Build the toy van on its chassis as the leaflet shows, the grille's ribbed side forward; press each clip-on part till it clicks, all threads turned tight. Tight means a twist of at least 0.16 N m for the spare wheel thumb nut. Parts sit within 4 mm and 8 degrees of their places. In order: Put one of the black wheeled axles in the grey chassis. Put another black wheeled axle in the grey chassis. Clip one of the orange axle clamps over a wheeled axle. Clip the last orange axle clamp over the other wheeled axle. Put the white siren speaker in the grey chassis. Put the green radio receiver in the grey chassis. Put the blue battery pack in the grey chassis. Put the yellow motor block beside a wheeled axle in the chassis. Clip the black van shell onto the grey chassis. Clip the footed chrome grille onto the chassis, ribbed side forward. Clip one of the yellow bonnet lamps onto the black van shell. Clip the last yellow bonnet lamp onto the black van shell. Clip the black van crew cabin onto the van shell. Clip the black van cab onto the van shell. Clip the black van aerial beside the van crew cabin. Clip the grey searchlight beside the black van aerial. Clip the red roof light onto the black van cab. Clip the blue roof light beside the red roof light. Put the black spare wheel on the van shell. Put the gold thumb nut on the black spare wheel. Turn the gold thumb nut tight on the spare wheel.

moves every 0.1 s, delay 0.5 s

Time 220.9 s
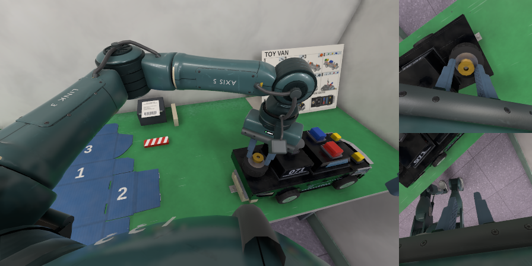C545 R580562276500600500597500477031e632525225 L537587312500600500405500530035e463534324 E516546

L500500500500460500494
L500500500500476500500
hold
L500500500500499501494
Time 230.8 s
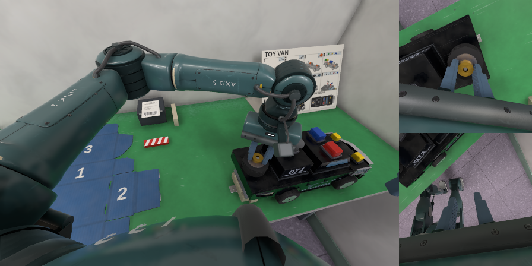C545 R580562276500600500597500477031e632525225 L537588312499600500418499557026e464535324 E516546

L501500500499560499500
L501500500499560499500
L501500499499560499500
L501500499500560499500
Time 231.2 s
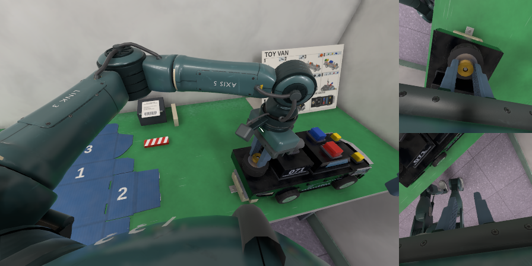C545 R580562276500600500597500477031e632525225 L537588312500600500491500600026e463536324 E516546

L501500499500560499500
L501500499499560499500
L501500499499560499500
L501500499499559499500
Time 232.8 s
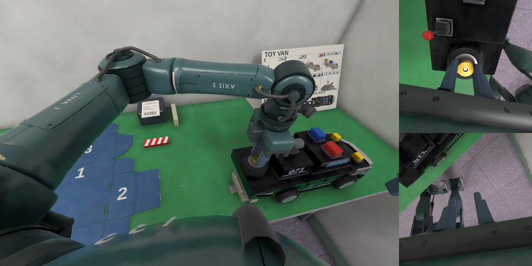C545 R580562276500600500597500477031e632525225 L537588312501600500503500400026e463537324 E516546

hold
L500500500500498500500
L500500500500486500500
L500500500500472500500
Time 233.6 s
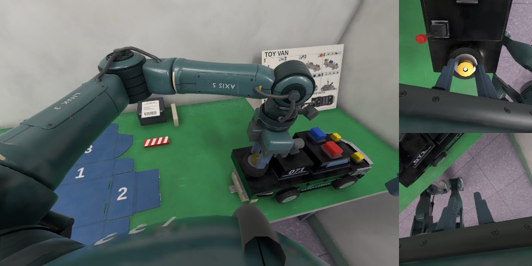C545 R580562276500600500597500477031e632525225 L537588312500600500509500400036e463537324 E516546

L500500500500441500500
L500500500500441500500
L500500500500440501500
L500500500500440501500
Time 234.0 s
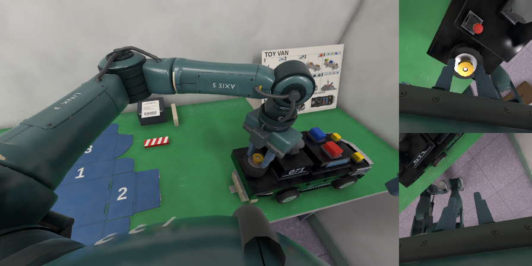C545 R580562276500600500597500477031e632525225 L537588312500600500572500431036e463537324 E516546

L500500500500440500500
L500500500500440500500
L500500500500440500500
L500500500500441501500
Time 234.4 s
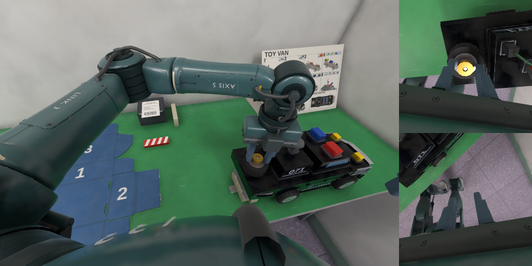C545 R580562276500600500597500477031e632525225 L537588312500600500599500511036e463537324 E516546

L500500500500441501500
L500500500500440500500
L500500500500440500500
L500500500500440501500
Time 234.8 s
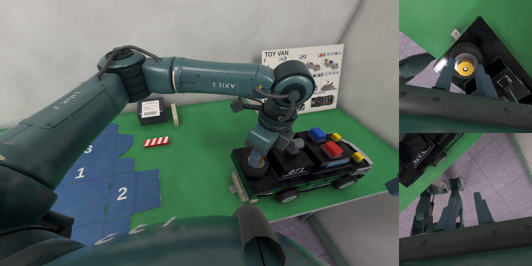C545 R580562276500600500597500477031e632525225 L537588312500600500555500583036e463537324 E516546

L500500500500440501500
L500500500500441501500
L500500500500441501500
L500500500500440501500e499495500
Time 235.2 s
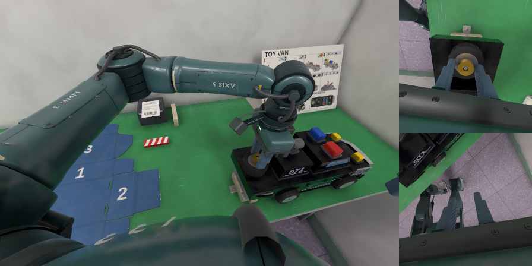C545 R580562276500600500597500477031e632525225 L537588312501600500472500596036e463536324 E516546

L500500500500440500500
L500499500500440500500
L500500500500440501500
L500500500500442501500
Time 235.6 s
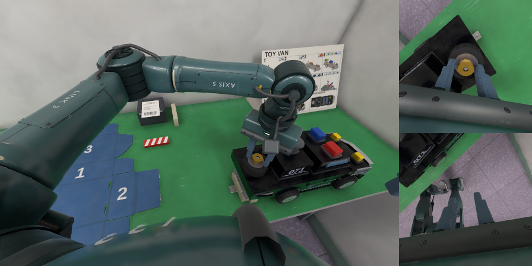C545 R580562276500600500597500477031e632525225 L537588312500600500409500541036e463536324 E516546

L500500500500449501500
L500500500500460501494
L500500500500476500500
L500500500500491500500
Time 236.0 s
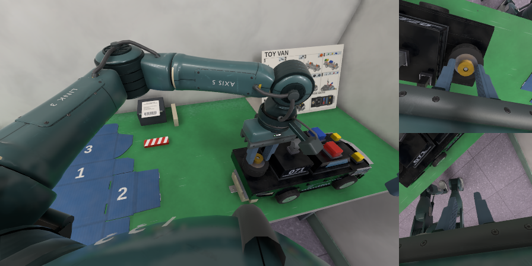C545 R580562276500600500597500477031e632525225 L537588312501600500410500455036e463534324 E516546

L500500500500499500494
hold
L500500500500500500494
hold
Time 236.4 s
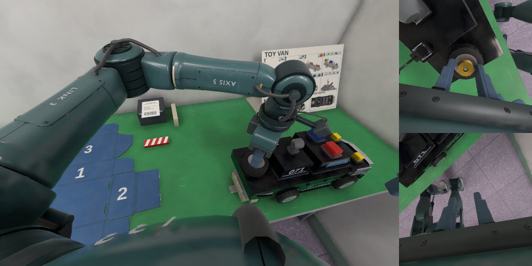C545 R580562276500600500597500477031e632525225 L537588312500600500450500413030e463534324 E516546

hold
L500500500500502500500
L500500500500513500500
L500500500500528500500
L500500500500543499500
L500500500500553499500
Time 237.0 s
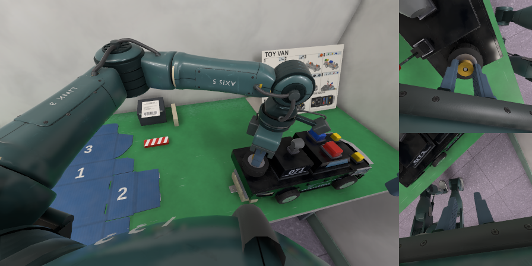C545 R580562276500600500597500477031e632525225 L537588312500600500451500413026e463534324 E516546

L500500500500558499500
L500500500500560499500
L500500500500560499500
L501501500500560499500
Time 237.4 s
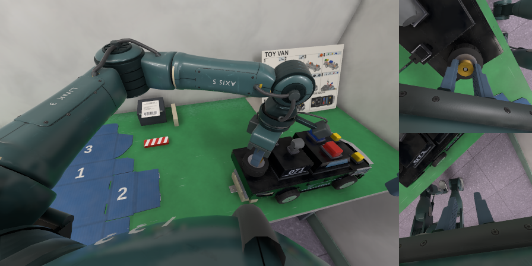C545 R580562276500600500597500477031e632525225 L537588312500600500429500429026e463534324 E516546

L501501500500560499500
L501501500500560498500
L501501500499560498500
L501501500499559499500
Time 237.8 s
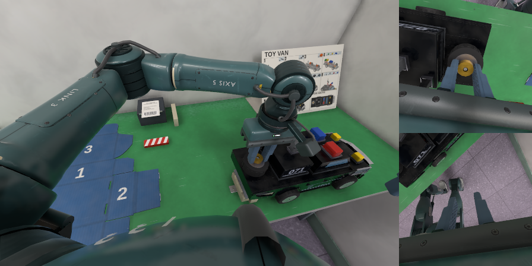C545 R580562276500600500597500477031e632525225 L537588312500600500400500506026e463535324 E516546

L501501500499559499500
L501501500499560499500
L501501500499560499500
L501501500499560499500
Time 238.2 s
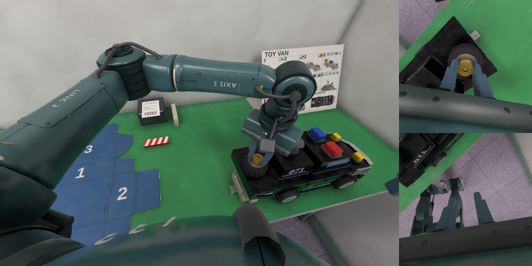C545 R580562276500600500597500477031e632525225 L537588312500600501441499581026e463536324 E516546

L501501500499560499500
L501501499499560499500
L501501499500560499500
L501500499500560499500
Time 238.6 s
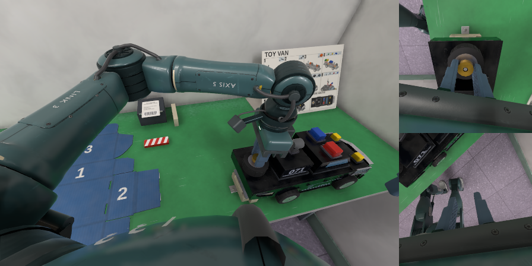C545 R580562276500600500597500477031e632525225 L537588312500600500523500597026e463536324 E516546

L501500499499560499500
L501500499499560499500
L501500499499560499500
L500500499500559499500
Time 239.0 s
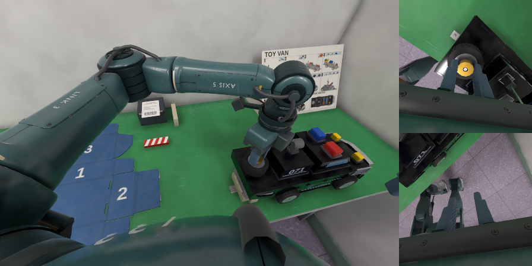C545 R580562276500600500597500477031e632525225 L537588312500600500590500545026e463537324 E516546

L500500499499559499500
L500500499499559499500
L500500500499551499500
L500500500499541499500
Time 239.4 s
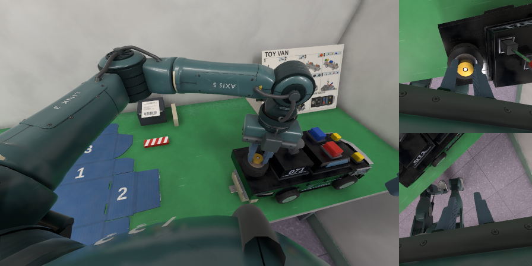C546 R580562276500600500597500477031e632525225 L537588312500600500592500460026e464537324 E516546

L500500500500524499500
L500500500500509500500
hold
hold
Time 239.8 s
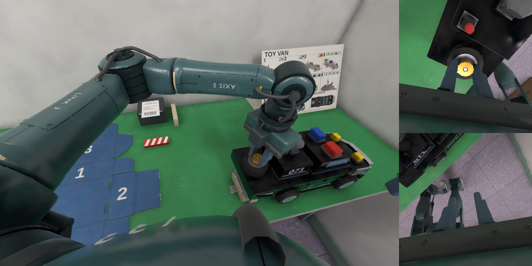C546 R580562276500600500597500477031e632525225 L537588312500600500530500405026e463537324 E516546

L500500500500500500510
hold
hold
hold
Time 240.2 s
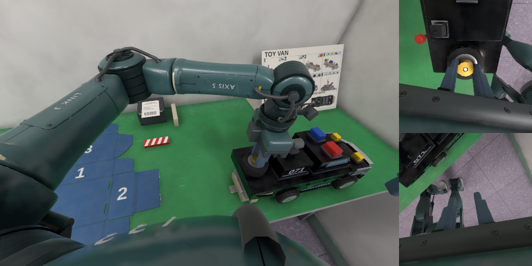C545 R580562276500600500597500477031e632525225 L537588312500600500501500400026e463537324 E516546

L500500500500493500500
L500500500500480500500
L500500500500465500500
L500500500500451500500
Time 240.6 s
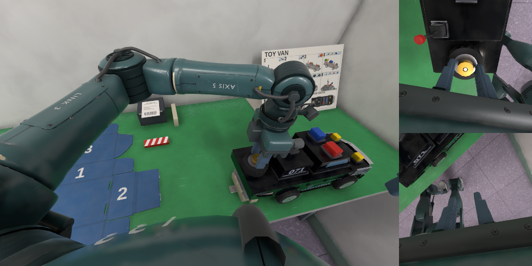C545 R580562276500600500597500477031e632525225 L537588312500600500501500400036e463537324 E516546

L500500500500443501500
L500500500500441501500
L500500500500441500500
L500500500500440500500
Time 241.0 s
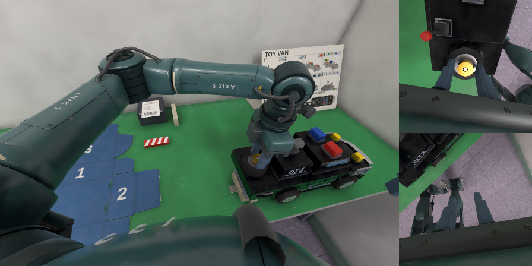C545 R580562276500600500597500477031e632525225 L537588312500600500521500402036e463537324 E516546

L500500500500440500500
L500500500500440501500
L500500500500440501500
L500500500500440500500
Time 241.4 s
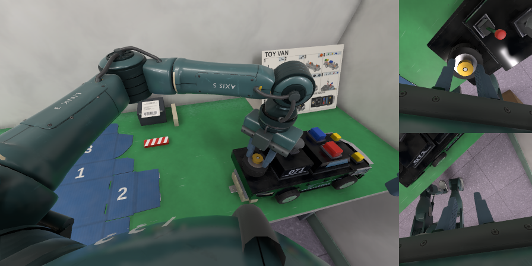C545 R580562276500600500597500477031e632525225 L537588312500600500585500448036e463537324 E516546

L500500500500441500500
L500500500500441500500
L500500500500440501500
L500500500500440501500
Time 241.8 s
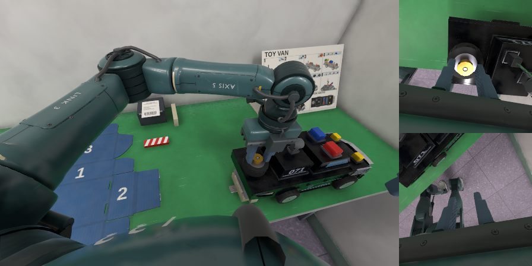C545 R580562276500600500597500477031e632525225 L537588312500600500595500533036e463537324 E516546

L500500500500440501500
L500500500500440500500
L500500500500441500500
L500500500500441501500
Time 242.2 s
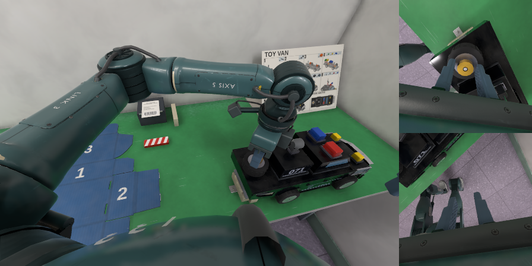C545 R580562276500600500597500477031e632525225 L537588312500600500536500593036e463537324 E516546

L500500500500440501500
L500500500500440501500e499495500
L500500500500440501500
L500500500500440501500
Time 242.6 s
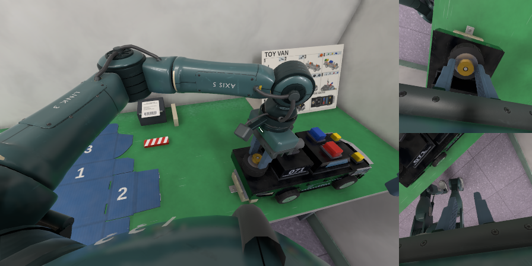C545 R580562276500600500597500477031e632525225 L537588312501600500452500587036e463536324 E516546

L500500499500441500500
L500500500500441500500
L500500500500445501500
L500500500500453501500
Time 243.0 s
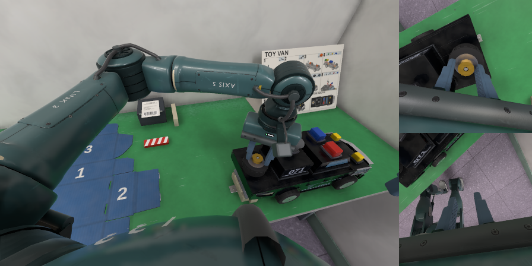C545 R580562276500600500597500477031e632525225 L537588312500600500402500519036e463535324 E516546

L500500500500467501494
L500500500500484500500
hold
L500500500500500500494
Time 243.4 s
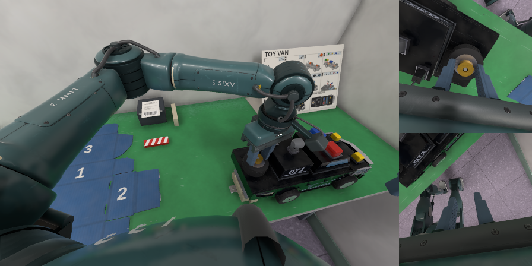C545 R580562276500600500597500477031e632525225 L537588312501600500422501438036e463534324 E516546

hold
L500500500500501500494
hold
L500500500500500500500
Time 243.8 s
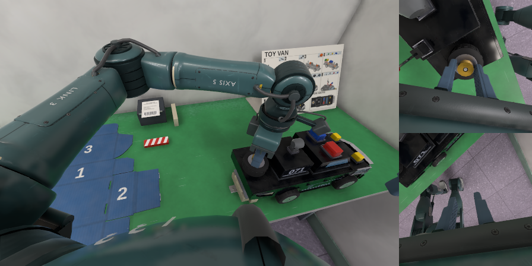C545 R580562276500600500597500477031e632525225 L537588312500600500452500412030e463534324 E516546

hold
hold
L500500500500515500500
L500500500500531500500
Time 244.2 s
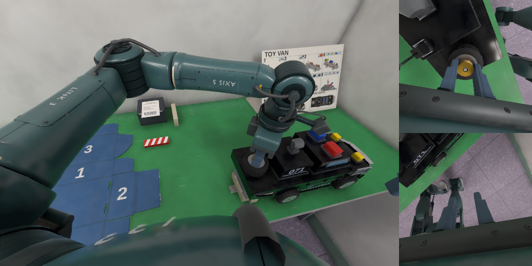C545 R580562276500600500597500477031e632525225 L537588312501600500451500413026e463534324 E516546

L500500500500545500500
L500500500500554499500
L500500500500558499500
L500500500500559499500
L500500501500560499500
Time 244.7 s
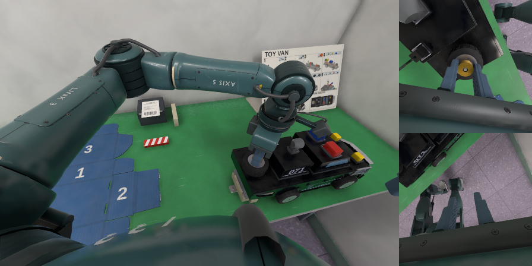C545 R580562276500600500597500477031e632525225 L537588312500600500434500425026e463534324 E516546

L501500501500560499500
L501500501500560499500
L501501500500560499500
L501501500499560498500
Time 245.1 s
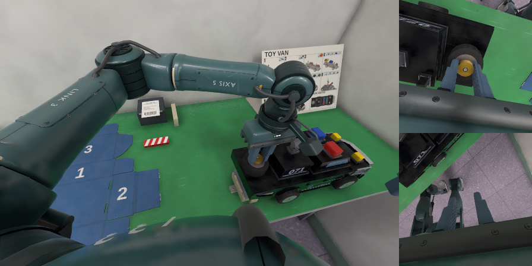C545 R580562276500600500597500477031e632525225 L537588312500600500400500497026e463535324 E516546

L501501500499559498500
L501500500499559499500
L501500500500560499500
L501500500499560499500
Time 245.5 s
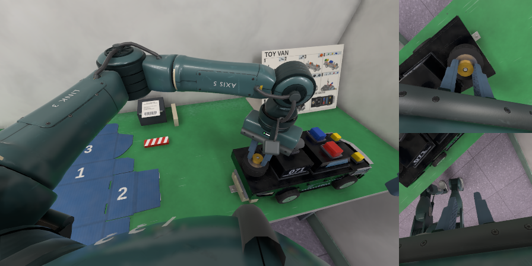C545 R580562276500600500597500477031e632525225 L537588312499600501434499575026e464535324 E516546

L501500500499560499500
L501500499499560499500
L501500499499560499500
L501500499499560499500
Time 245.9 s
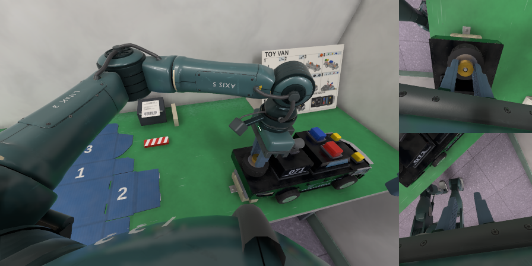C545 R580562276500600500597500477031e632525225 L537588312500600501515499599026e463536324 E516546

L501500499500560499500
L501500499500560499500
L501500499499560499500
L500500500500500500500
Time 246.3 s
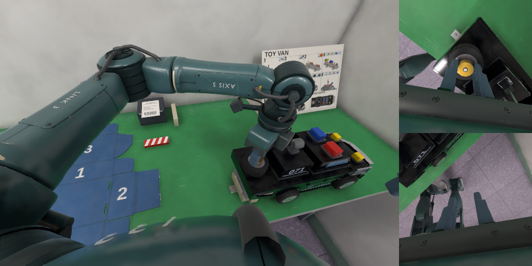C546 R580562276500600500597500477031e632525225 L537588312500600500585500552026e463537324 E516546

hold
hold
hold
hold
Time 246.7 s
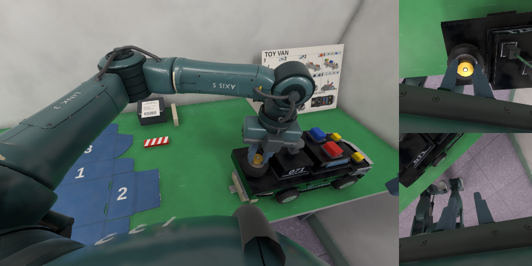C545 R580562276500600500597500477031e632525225 L537588312500600500595500469026e463537324 E516546

L500500500500500500500
L500500500500505500500
L500500500500511500500
L500500500500513500500
L500500500500511500500
L500500500500507500500
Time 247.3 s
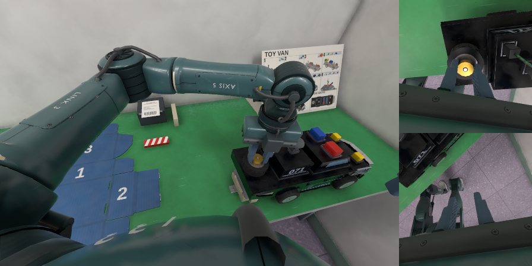C545 R580562276500600500597500477031e632525225 L537588312500600500599500489026e463537324 E516546

hold
hold
L500500500500501500510
L500500500500501500509
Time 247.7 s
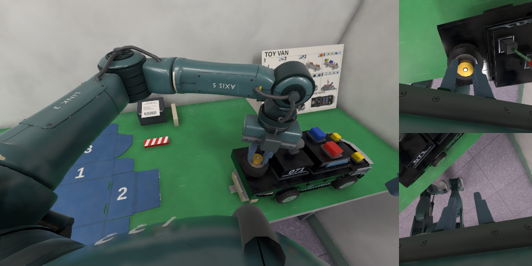C545 R580562276500600500597500477031e632525225 L537588312500600501597500475026e463537324 E516546

hold
hold
L500498500
L497489500
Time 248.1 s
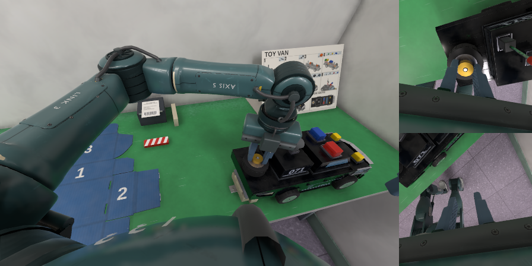C545 R580562276500600500597500477031e632525225 L537588312500600501596500473029e463537324 E516546

L492480500
L474479502
L455485503
L443490504
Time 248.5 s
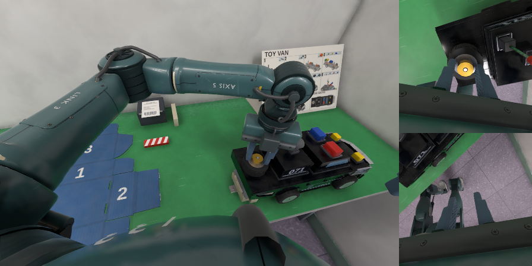C545 R580562276500600500597500477031e632525225 L537588312500600501596500472035e463537324 E516546

L440492504
L440493504
L442494503
L449495502
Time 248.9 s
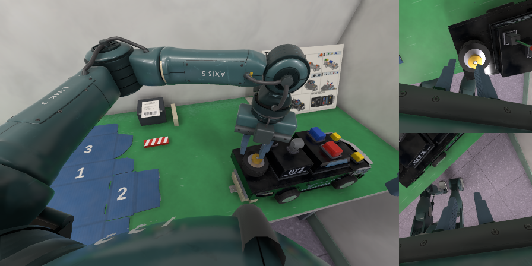C545 R580562276500600500597500477031e632525225 L527581313500600501596500472035e453533326 E516546

L458496502
L470497502500500501500
L480498502
L490499501
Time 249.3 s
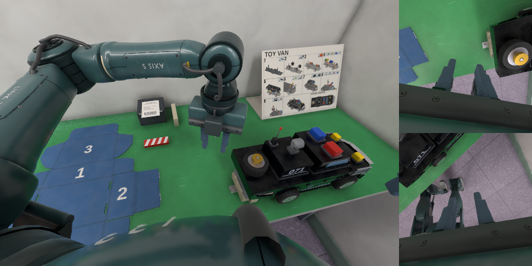C545 R580562276500600500597500477031e632525225 L502578314501600501596500472035e428533324 E516546

hold
hold
L500500500
hold
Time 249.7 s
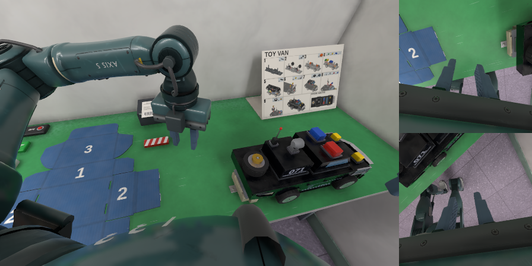C545 R580562276500600500597500477031e632525225 L488576315500600501596500472035e414534320 E516546

hold
hold
hold
hold
